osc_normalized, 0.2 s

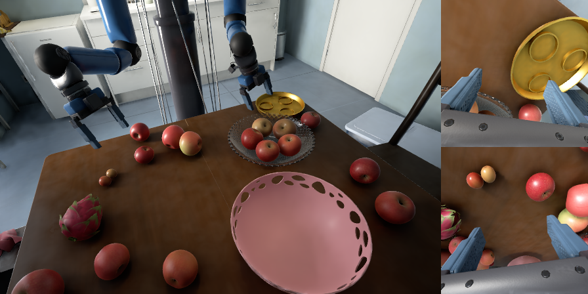R 412 -296 154, 30 30 -90, -71 71 0, 94. L 284 232 82, 7 31 -95, -32 90 28, 94. Base. Camera 1023 -126 544, -74 18 -65, 29 95 -6

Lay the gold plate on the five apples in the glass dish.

[0.000, 0.000, 0.000, 0.000, 0.000, 0.000, -1.00, -0.013, -0.004, -0.025, 0.000, 0.000, 0.000, -1.00, 0.000, 0.000, 0.000]
